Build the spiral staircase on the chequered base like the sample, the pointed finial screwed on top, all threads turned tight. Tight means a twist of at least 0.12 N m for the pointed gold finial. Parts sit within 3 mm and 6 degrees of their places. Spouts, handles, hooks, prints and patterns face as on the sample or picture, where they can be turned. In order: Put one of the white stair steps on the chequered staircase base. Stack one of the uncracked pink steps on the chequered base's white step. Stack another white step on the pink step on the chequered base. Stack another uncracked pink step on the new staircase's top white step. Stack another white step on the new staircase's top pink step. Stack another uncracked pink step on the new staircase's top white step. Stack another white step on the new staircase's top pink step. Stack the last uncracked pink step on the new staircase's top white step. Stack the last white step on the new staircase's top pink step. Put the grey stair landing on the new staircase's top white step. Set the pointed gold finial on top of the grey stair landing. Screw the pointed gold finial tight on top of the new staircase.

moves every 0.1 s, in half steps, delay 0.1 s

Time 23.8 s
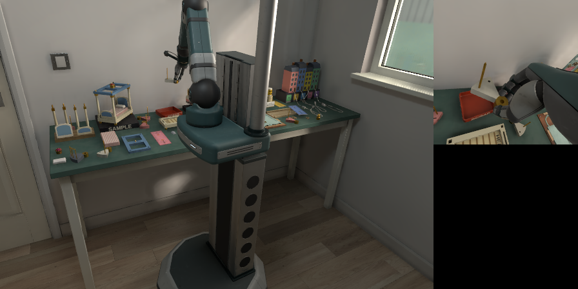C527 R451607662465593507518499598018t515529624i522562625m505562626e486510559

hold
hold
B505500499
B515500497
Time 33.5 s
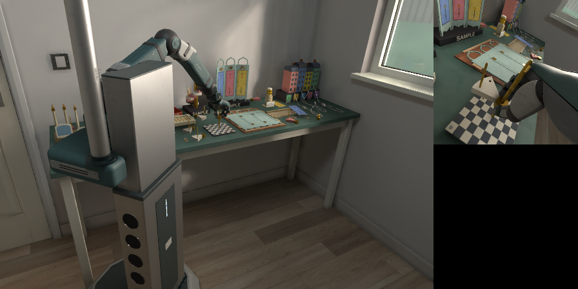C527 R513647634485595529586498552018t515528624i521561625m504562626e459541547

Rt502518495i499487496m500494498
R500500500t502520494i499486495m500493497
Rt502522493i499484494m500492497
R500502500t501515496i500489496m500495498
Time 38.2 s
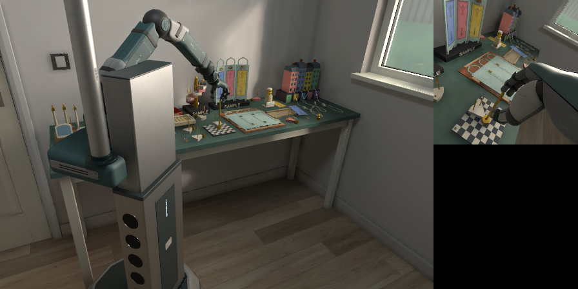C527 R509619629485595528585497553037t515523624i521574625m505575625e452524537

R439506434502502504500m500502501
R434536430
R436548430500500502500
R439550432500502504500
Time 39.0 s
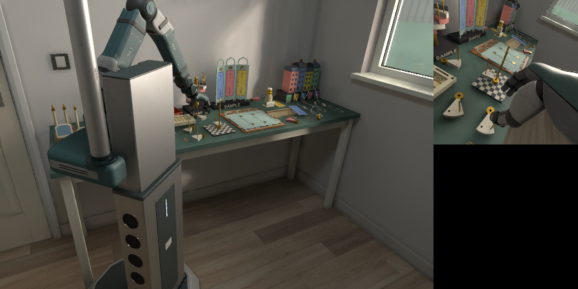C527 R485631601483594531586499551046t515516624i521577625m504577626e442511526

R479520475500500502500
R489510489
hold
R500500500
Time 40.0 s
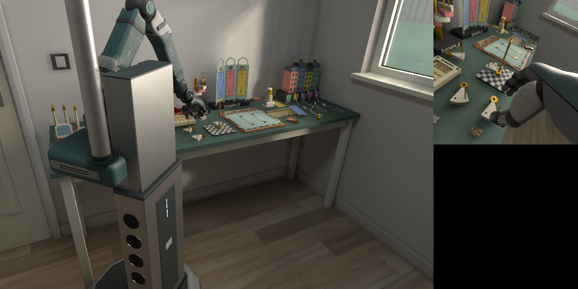C527 R479634597482594530585500552046t515516624i521577625m504577626e442510525

B490500538
R498500500 B488499545
B486499552
B484499558
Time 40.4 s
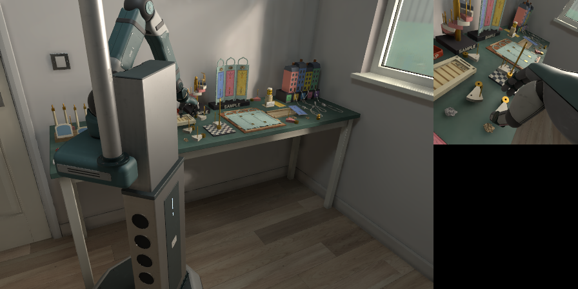C527 R470634600478594528579500562046t515516624i521577625m504577626e441510525

B482499564
R499500502 B481499569
B480499573
B480498576
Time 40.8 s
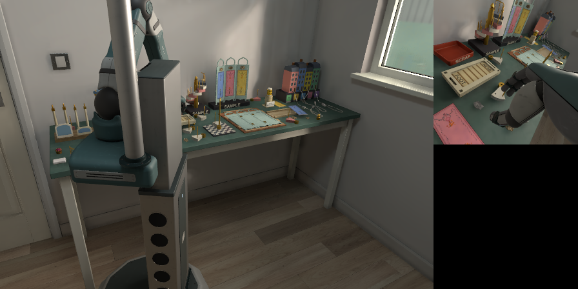C527 R453634604473593523565500576046t515516624i521577625m504577626e439510525

B479498579
B478498579
B478498579
B478498579
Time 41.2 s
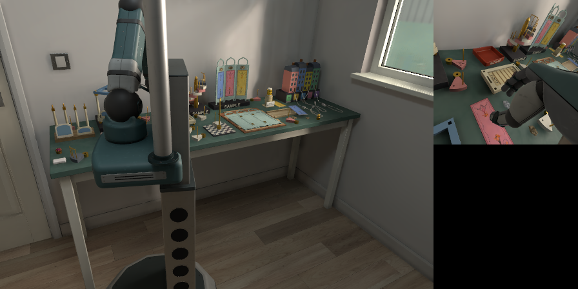C527 R432634604468594516545500589046t515516624i521577625m504577626e437510524

B479498578
B479498576
B480498573
B481498569
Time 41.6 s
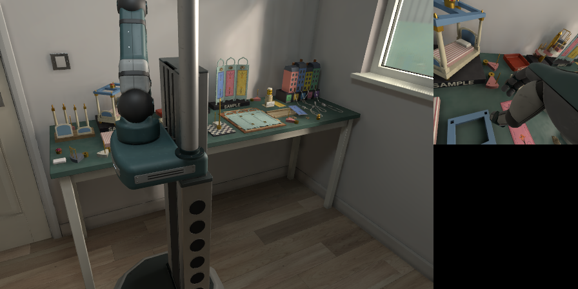C527 R411634599465594508522500597046t515516624i521577625m504577626e436510522

B483499564
B485499558
B486499553
B487499546
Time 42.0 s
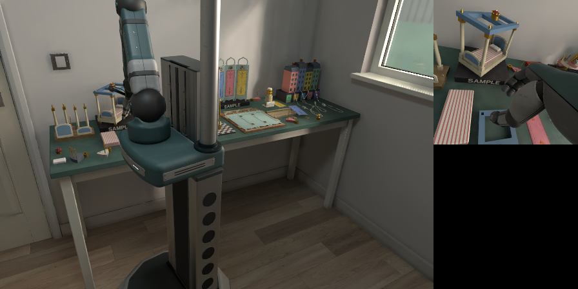C527 R395634591465593501502500600046t515516624i521577625m504577626e435510521

B489499538
R500500500 B492499531
R500500500 B495499523
B497499514
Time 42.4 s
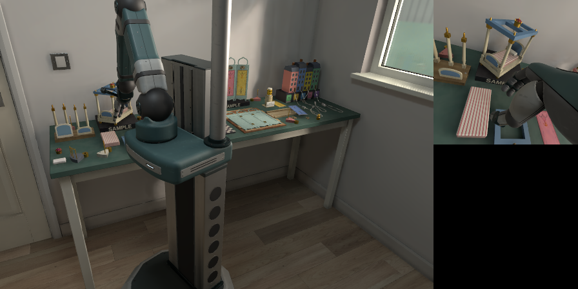C527 R387634585465593496490500600046t515516624i521577625m504577626e435510520

R502500499
hold
hold
hold
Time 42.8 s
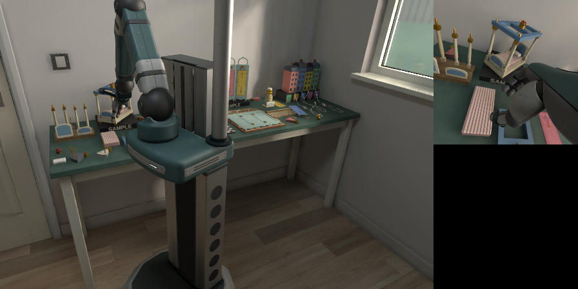C527 R386634584465594496488500599046t515516624i521577625m504577626e435510520

B498500499
B494500495
B487500489
B479500481
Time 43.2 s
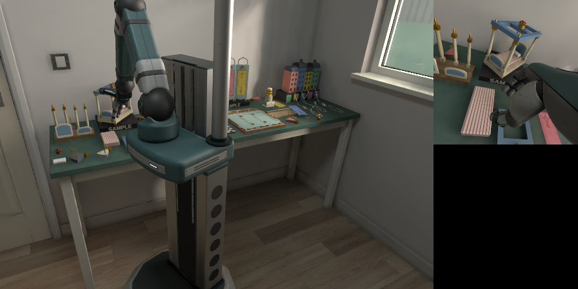C527 R386634584465594496488500599046t515516624i521577625m504577626e435510521

B472501473
R503500501 B466501467
B461502464
R501500502 B455502459
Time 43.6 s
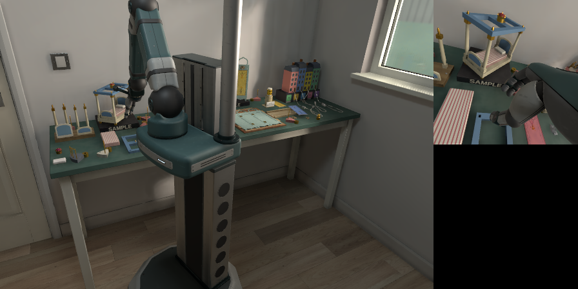C527 R401634598465594498494500600046t515516624i521577625m504577626e446510531

B449503456
R503500501 B444503453
B440504450
B437504448
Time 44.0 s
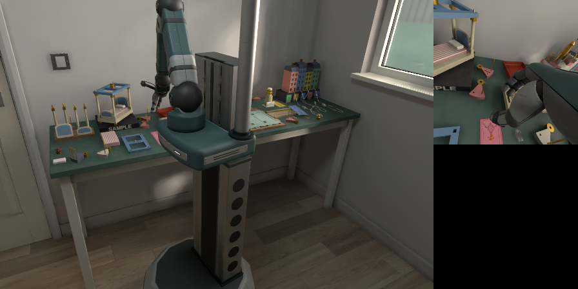C527 R431634621465594502507500600046t515516624i521577625m504577626e467510549

B434504447
B432504446
B430505444
B429505444
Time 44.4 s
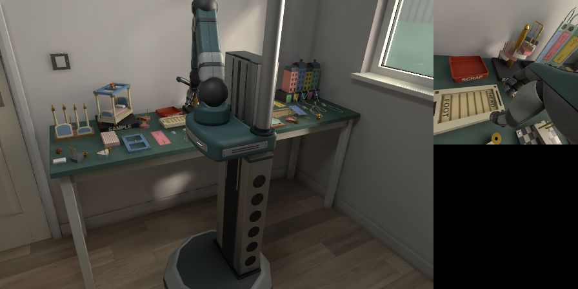C527 R475634645466594508524500597046t515516624i521577625m504577626e499510568

B428505445
B429504446
B431504447
R500498500500500500500 B433504447
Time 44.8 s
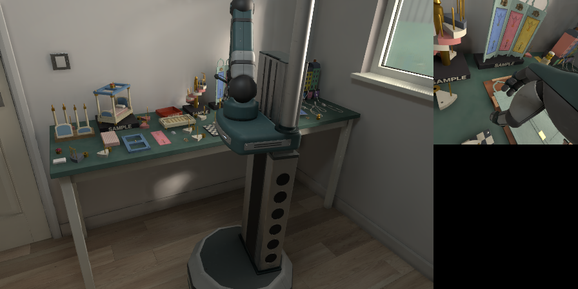C527 R527634662468594514541500591046t515516624i521577625m504577626e536510582

B435504449
B438504452
R500500497 B442503456
B447503460
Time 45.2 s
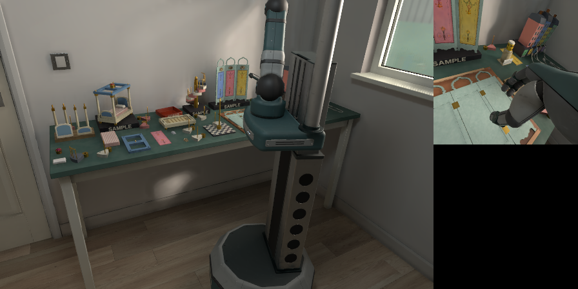C527 R577634670470594519555500583046t515516624i521577625m504577626e572510589

R498500499 B452503462
B457502466
B462502473
B469502478
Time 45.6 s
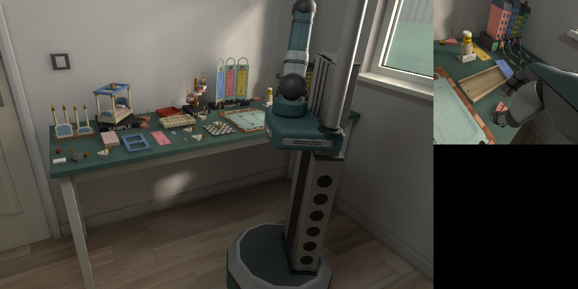C527 R614634670473594523565500576046t515516624i521577625m504577626e600510591

B475501483
R496500500 B482501490
B489501494
hold
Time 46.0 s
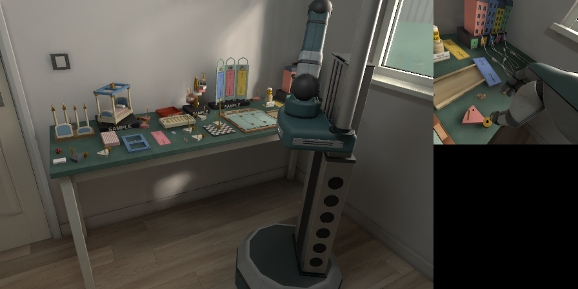C527 R633634669474594524570500572046t515516624i521577625m504577626e614510590

hold
hold
hold
hold
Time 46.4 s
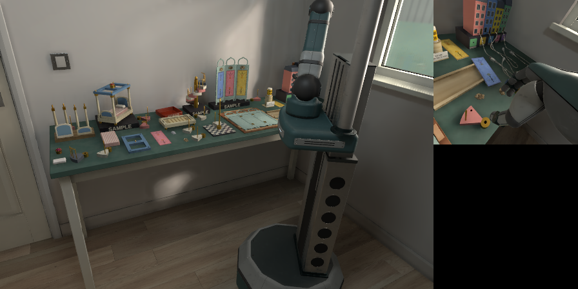C527 R634634669474594524570500572046t515516624i521577625m504577626e615510590

hold
hold
hold
R498516499 B500500500
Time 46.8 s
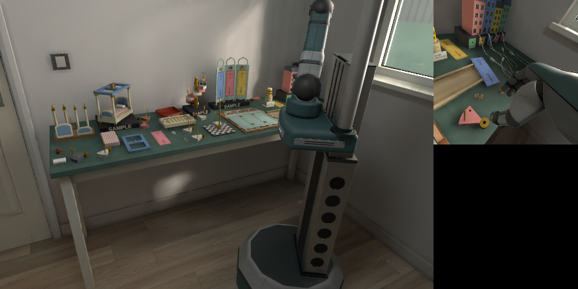C527 R634634669475594525570500572046t515516624i521577625m504577626e615510590

R494534500
R490546503500498500500
R490554503
R489562500500498500500
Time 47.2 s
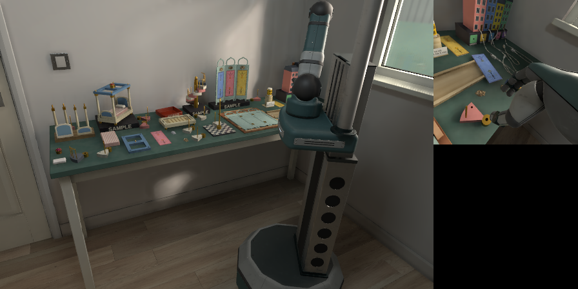C527 R633641669474594524569500572046t515516624i521577625m504577626e616514595

R489566500500498500500
R491562501
R494556500
R496548499
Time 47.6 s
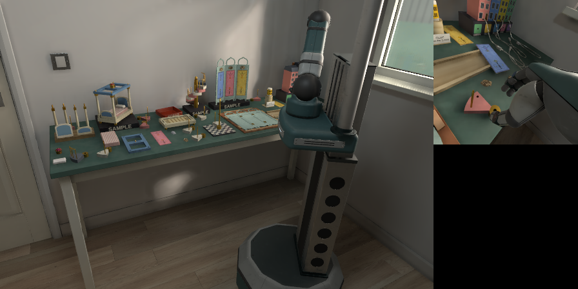C527 R631654669474593524568501573046t515516624i521577625m504577626e619523605

R498538499
R500528500501500498500
R500520500
R500510500500500500500
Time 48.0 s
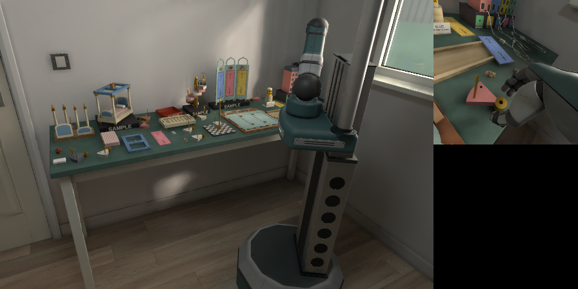C527 R630663669474593524568500573046t515516624i521577625m504577626e620530610

hold
hold
R501498498
hold
R500498500
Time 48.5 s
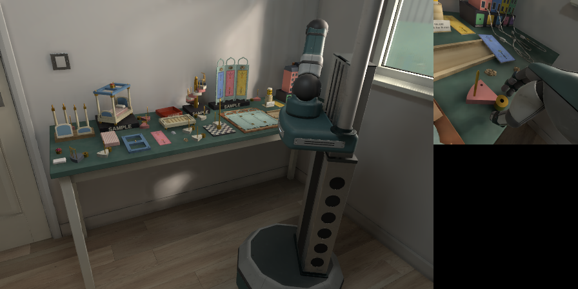C527 R631665669474593524568500573046t515516624i521577625m504577626e620531611

R500498500
hold
hold
Rt500505500i500496500m500494499
hold
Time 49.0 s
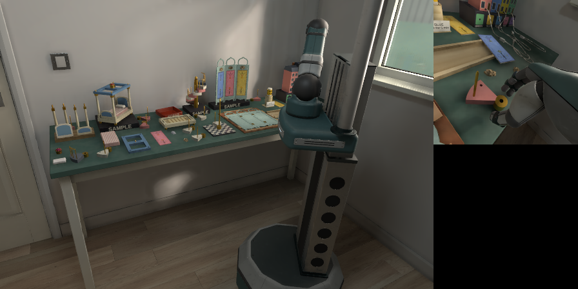C527 R631664669474593524568500573046t515517624i521577625m504577626e620531611

Ri500496501m500495500
Rt500504500i500496500m500496500
Ri500495500m500496500
Rt500503500i500494500m500495500
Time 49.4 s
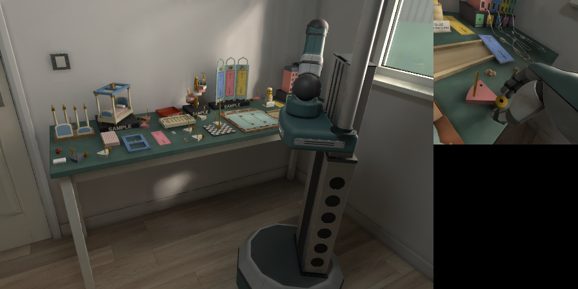C527 R631664669474593524568500573034t515522624i521572625m504570625e620531611

Rt500503500m500496500
Rt500503500i500495500m500496500
Rt500503500i500494500m500495500
Rt499503500i500494500
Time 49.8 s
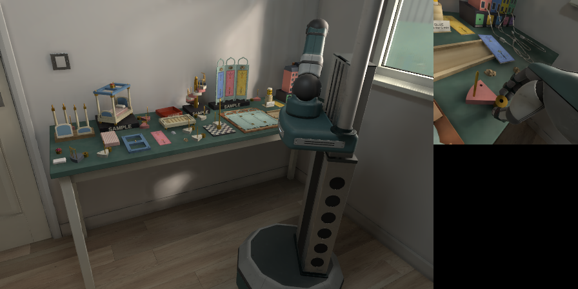C527 R631664669474593524568500573025t516525624i521566625m505565625e620531611

Rt499504500i500495500m500495500
Rt500499500i500499500m500495500
Rm500495500
Rt501506499i500495499m500499500
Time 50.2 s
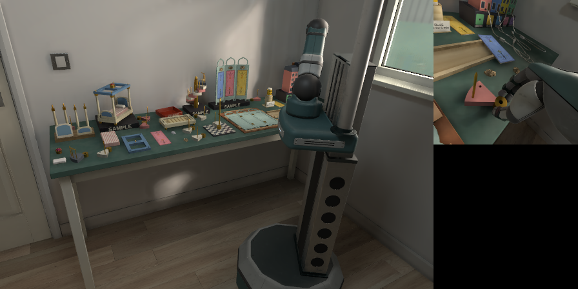C527 R631664669474593524568500573021t515525624i521563626m505560626e620531611

Rt501517496i499489497m500498498
Rt501520495i499488496m500498498
Rt501518495m500497498
Ri499487496m500495498
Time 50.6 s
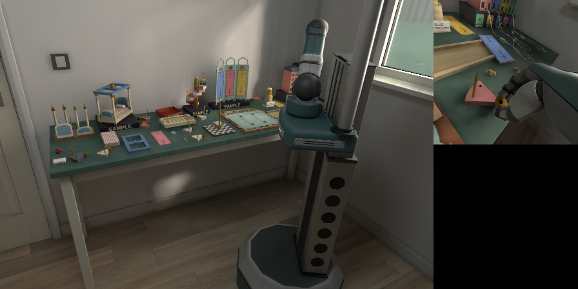C527 R631664669474593524568500573018t515527624i521561626m504560625e620531611

Rt502518495
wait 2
R500490500t502519495i500486495m500494498
R500476500
R500462500t502520494i499485495
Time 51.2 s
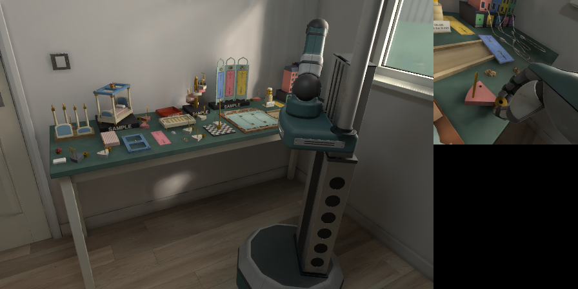C527 R631663669474593524568500573018t515528624i521561626m504560625e620530610

R500450500
R502436501
R505424504
R512414507500502500500
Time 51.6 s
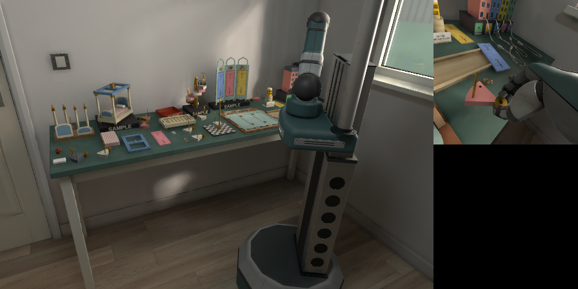C527 R631653669474593524568500573018t515528624i521561626m504559625e618522604

R518408509500504500500
R520406510
R518406509500502500500
R518410509500504500500t502521493i500484493m501494497
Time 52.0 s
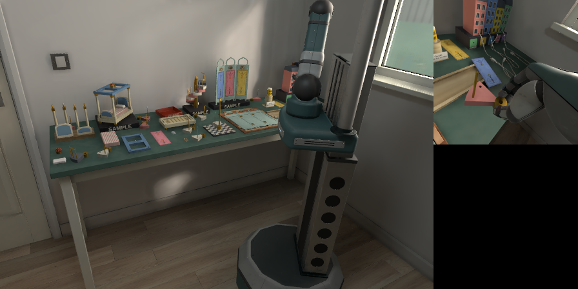C527 R634633671474593525570500572017t515528624i520561626m504560625e615510590

R516418509t502524492i500482493
R514430508500502500500
R510442506i498483494m500493497
R509456506500502500500
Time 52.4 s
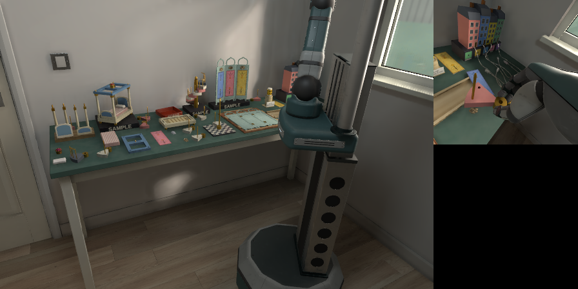C527 R638615672475593525571500570017t514528624i523561626m504560625e612504579

R506468502
R504484501
R501494503
Rt504523493i499482493
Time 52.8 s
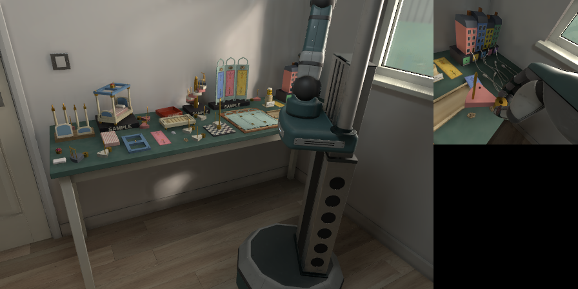C527 R639608673475593526572500570017t514528624i521561626m504560625e611502575

hold
B501500501
B505500506
B513500516
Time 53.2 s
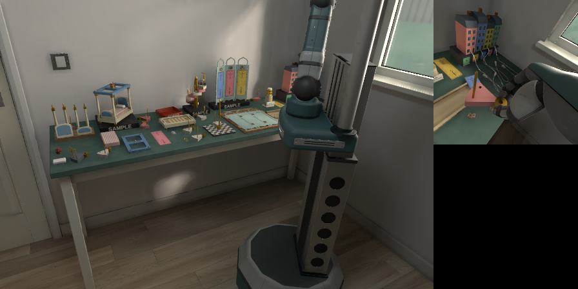C527 R639607673475593526572500570017t514528624i520561626m504560625e611502575

B523501528
B532501538
R496500498 B540501546
R498500499 B547502555
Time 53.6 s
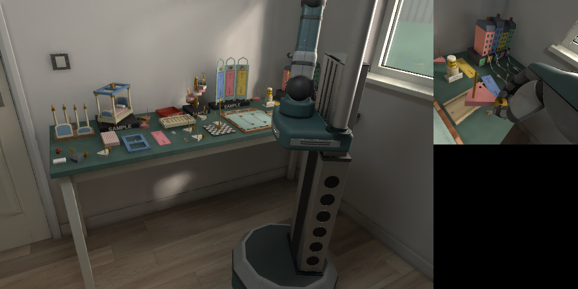C527 R619608675473593523566500576017t515528624i520561626m504560625e599502575

B552503565
R496498500 B557504570
B560504573
B562504574
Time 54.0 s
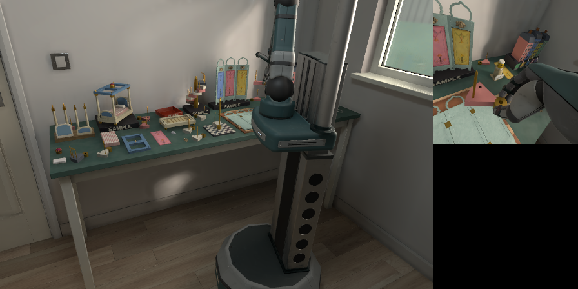C527 R570608674469593518550500587017t515528624i520561626m504560625e570502571

B562504575
B561504575
R500500497500500500500 B558504572
R502500499 B555504566
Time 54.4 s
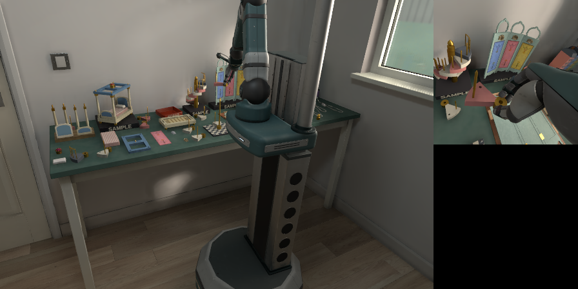C527 R514608659466593510528500596017t515528624i520561626m504560625e537502559

B549503559
B542502550
B534502541
B526501532
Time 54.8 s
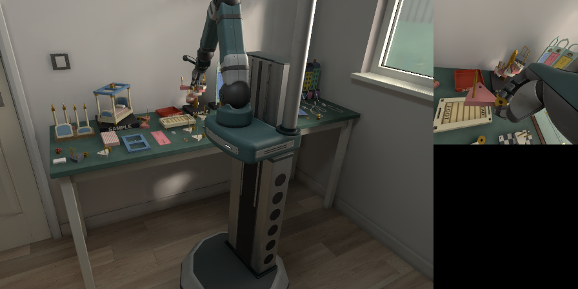C527 R472608638465593503510500600017t515528624i520561626m504560625e514502545

B517501520
R503500501 B508501509
R503500503
hold
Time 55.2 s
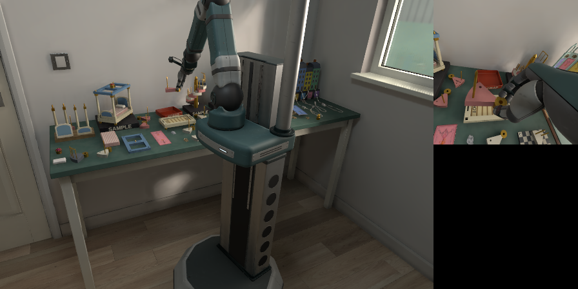C527 R458608628465593501503500600017t515528624i520561626m504560625e506502538

Rt502523492i500482493
hold
hold
hold
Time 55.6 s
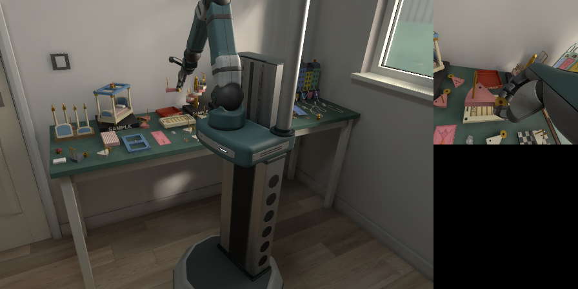C527 R458608629464593501503500600017t514528624i521561626m504560625e506502538

Ri499485494m501490496
hold
hold
B500500500
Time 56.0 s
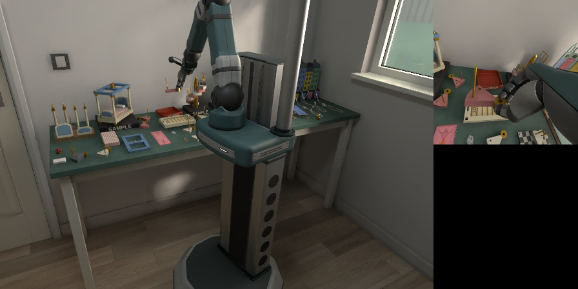C527 R458608629464593501503500600013t515531624i521558625m504560626e506502538

B502500496
B506500487
B512500475
B517499463
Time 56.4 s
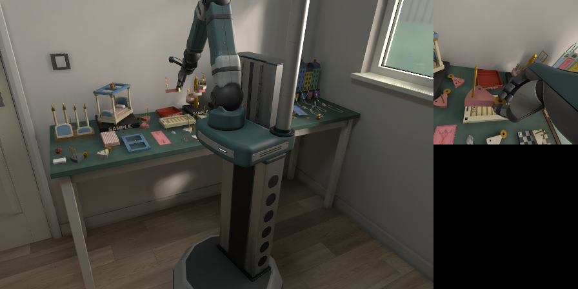C527 R459608629464593501504500600013t516531624i520558625m504560626e505502538

R500500500t500520493i500484493 B522499452
B526499444
B530498436
R500500500 B533497427
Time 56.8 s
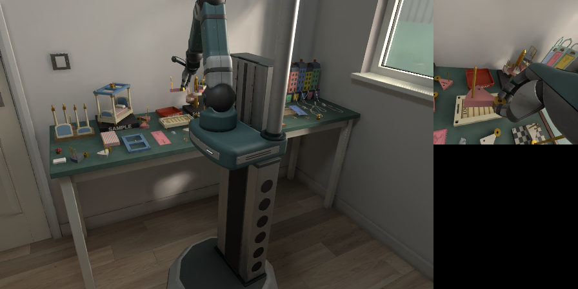C527 R465608632465593506516500599013t515531624i522558625m504560626e500502536

B536497423
B538497421
R500498500 B539496419
B540496417
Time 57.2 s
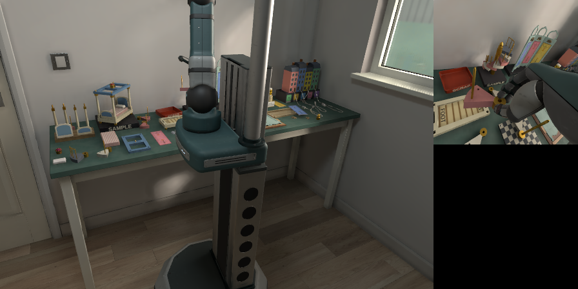C527 R478608634467593513537500593013t515531624i522558625m504560626e492502533

B540496420
R500502500500500500500 B539496422
B537496426
B535496432
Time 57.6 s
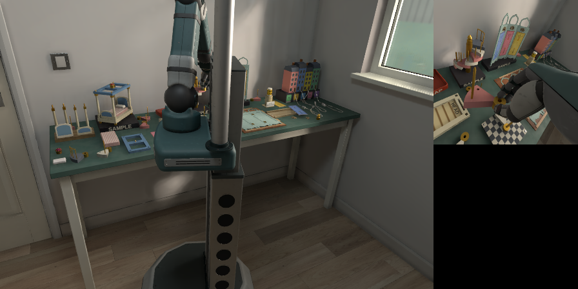C527 R494608634471593521559500581013t515531624i522558625m504560626e482502533

B532497439
B528497447
B524498455
R502498501 B520498464
